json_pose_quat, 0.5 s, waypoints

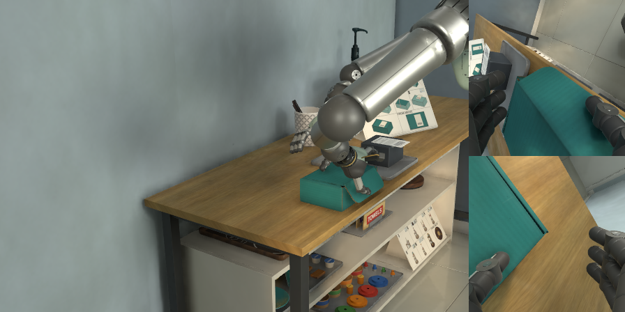R 547 88 876, 0 74 -68, 51 58 63, 89, tips 0 -52 145, 23 54 147, 0 54 147, -23 54 147. L 376 42 842, -2 -82 -58, -26 56 -79, 90, tips 0 54 145, 23 -54 147, 0 -54 147, -23 -54 147. Base. Camera -379 1564 1473, 61 -73 -32, -78 -63 -4
{"right": {"position": [0.547, 0.088, 0.876], "rotation": [0.108, -0.243, -0.883, -0.387], "gripper": 0.089, "thumb": [0.000, -0.052, 0.145], "index": [0.023, 0.054, 0.147], "middle": [0.000, 0.054, 0.147], "ring": [-0.023, 0.054, 0.147]}, "left": {"position": [0.376, 0.042, 0.842], "rotation": [0.068, 0.111, -0.881, 0.455], "gripper": 0.090, "thumb": [0.000, 0.054, 0.145], "index": [0.023, -0.054, 0.147], "middle": [0.000, -0.054, 0.147], "ring": [-0.023, -0.054, 0.147]}, "base": [0.000, 0.000, 0.000]}

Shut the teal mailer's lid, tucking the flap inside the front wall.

{"right": {"position": [0.548, 0.089, 0.870], "rotation": [0.104, -0.240, -0.881, -0.394], "gripper": 0.101, "thumb": [0.000, -0.063, 0.144]}, "left": {"position": [0.393, 0.043, 0.838], "rotation": [0.064, 0.108, -0.878, 0.461], "gripper": 0.098, "thumb": [0.000, 0.062, 0.144], "middle": [0.000, -0.055, 0.147], "ring": [-0.023, -0.055, 0.147]}}
